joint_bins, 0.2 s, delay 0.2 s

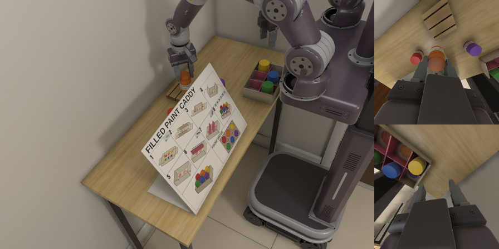R joints 4 25 27 125 4 3 -60, 322 -206 140, -1 0 -100, 79 -61 -1, 61. L joints -2 33 30 80 0 37 -38, 498 174 174, 1 0 -100, -65 -76 -1, 42. Torso joints 775. Base. Camera -81 922 969, 41 -51 -75, -84 -53 -10

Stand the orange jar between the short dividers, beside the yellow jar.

129 128 128 127 128 129 127 165 106 114 136 145 128 117 150 88 128 128 128 128
